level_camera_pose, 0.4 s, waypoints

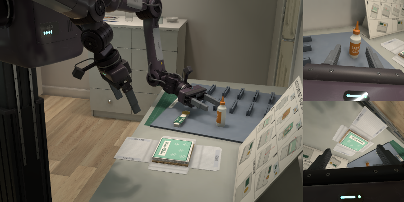R -64 396 1037, 35 92 18, -47 0 88, 110. L 230 530 1359, 67 15 -73, -73 0 -68, 60. Base. Camera 600, 1 36 93, 100 -2 0
R484599509535592518453500588110 L558633590567515427427500432060 B500500500

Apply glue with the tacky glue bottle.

L569638576567515427426500433057
